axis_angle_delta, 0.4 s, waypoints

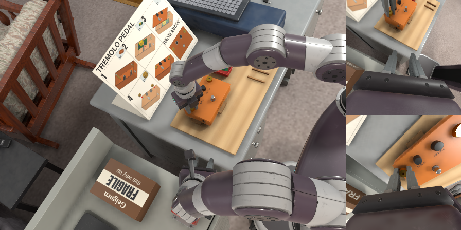R 549 -23 837, 0 0 -100, -51 -86 0, 20. L 395 164 923, 23 -64 -73, -94 -33 0, 34. Base. Camera 186 362 1827, 37 -29 -88, -86 -48 -19

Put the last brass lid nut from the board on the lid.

right position: 0.0 0.0 -0.5; gripper: 0.0
left position: 0.0 0.0 0.0; rotation: 1.00 0.07 -0.07 0.1
base: 0.0 0.0 0.0
